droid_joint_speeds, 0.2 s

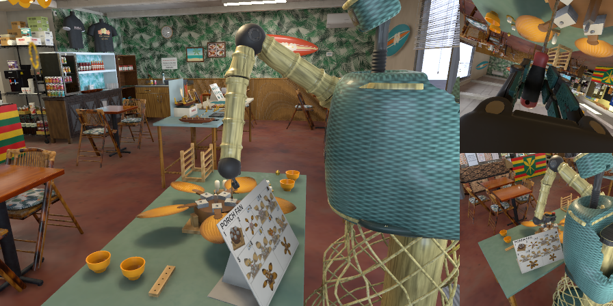R joints 128 -12 30 118 -74 -88 -5, 578 -134 1031, 18 -92 -34, 98 19 0, 32. Torso joints 724. Base. Camera 266 1191 1491, 22 -94 -27, -97 -23 -2

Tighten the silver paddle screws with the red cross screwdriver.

[-0.05, -0.01, -0.03, -0.02, -0.01, 0.03, 0.00, 0.80, 0.000, 0.000, 0.000, 0.00]
